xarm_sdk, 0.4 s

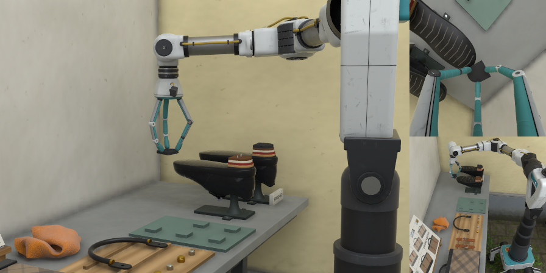R 561 -582 178, 0 -1 -100, 100 -3 0, 40, tips 0 -25 199, 23 14 199, -23 14 199. Base. Camera 31 1090 477, 24 -96 -15, -97 -24 0
arm.set_servo_cartesian([561.4, -581.6, 177.8, 179.8, 0.3, 88.2])
arm.set_gripper_position(192)
arm.move_thumb(0.0, -24.9, 198.6)
arm.move_index(22.7, 13.6, 199.2)
arm.move_middle(-23.3, 13.8, 198.8)
base.move(0.0, 0.0, 0.0)

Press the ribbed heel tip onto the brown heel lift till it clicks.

arm.set_servo_cartesian([472.3, -559.8, 205.2, 180.2, -0.3, 46.6])
arm.set_gripper_position(120)
arm.move_thumb(0.0, -10.6, 195.0)
arm.move_index(3.3, 1.9, 192.5)
arm.move_middle(-4.3, 2.7, 192.8)
base.move(-0.1, 0.1, 0.0)
